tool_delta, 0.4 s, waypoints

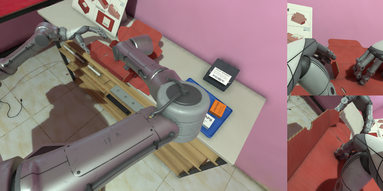R -44 596 563, 12 97 20, -77 -3 63, 98, tips 9 -6 134, 24 108 136, 6 108 135, -12 109 131. L -185 556 640, 76 60 -26, -58 44 -69, 100, tips 9 7 134, 25 -109 135, 7 -109 135, -11 -109 131. Base. Camera 1372, 7 84 53, 100 -9 0

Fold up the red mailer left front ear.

R503498509498501500484t500507501i501499500m500499500r500501500 L527476521500500500499t500498500i500500500m500501501r500499500 B500500500
